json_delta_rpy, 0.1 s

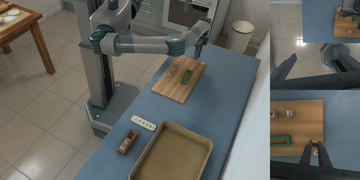R 597 137 863, 0 0 -100, 33 94 0, 19. L 448 344 1112, 0 0 -100, 0 -100 0, 128. Base. Camera 678 -1167 1890, -26 62 -74, 93 37 -1

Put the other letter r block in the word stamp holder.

{"right": {"position": {"x": -5.2, "y": -19.9, "z": -0.6}, "rotation": {"roll": -0.1, "pitch": 0.0, "yaw": 3.0}, "grip": 0.08}}
